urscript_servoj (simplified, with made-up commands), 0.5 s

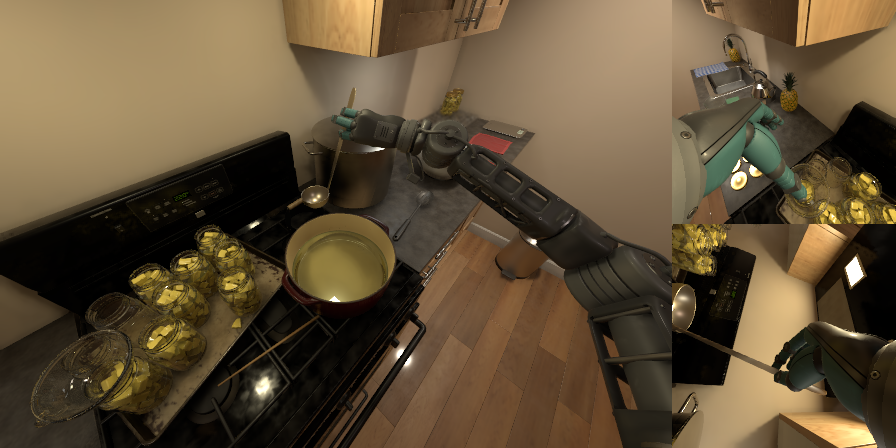R joints 80 56 -64 86 -40 22 60, 726 -235 387, 97 20 -17, -13 92 36, 5, tips 17 40 124, 28 51 124, 3 69 126, -13 53 123. L joints 9 136 30 129 107 -97 152, 386 323 396, 52 -1 -86, 10 -99 7, 96, tips 15 12 123, 21 -106 124, 4 -106 125, -13 -107 122. Torso joints 438. Base. Head -21 46. Camera 235 -28 608, 65 -24 -72, -35 -94 0
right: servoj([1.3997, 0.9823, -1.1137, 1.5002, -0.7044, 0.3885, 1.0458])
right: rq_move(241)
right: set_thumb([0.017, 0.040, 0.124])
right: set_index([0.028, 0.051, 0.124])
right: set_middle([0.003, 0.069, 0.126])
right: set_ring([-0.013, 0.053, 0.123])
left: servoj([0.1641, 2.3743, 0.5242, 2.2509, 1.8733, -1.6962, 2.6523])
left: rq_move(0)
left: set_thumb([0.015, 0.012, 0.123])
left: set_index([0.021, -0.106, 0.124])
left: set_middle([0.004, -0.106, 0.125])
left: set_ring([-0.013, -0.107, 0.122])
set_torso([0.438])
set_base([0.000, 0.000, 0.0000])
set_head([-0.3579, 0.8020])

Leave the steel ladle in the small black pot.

right: servoj([1.3608, 0.9804, -1.1131, 1.4387, -0.7009, 0.3112, 1.0457])
right: rq_move(254)
right: set_thumb([0.019, 0.068, 0.110])
right: set_index([0.020, 0.037, 0.117])
right: set_ring([-0.012, 0.045, 0.119])
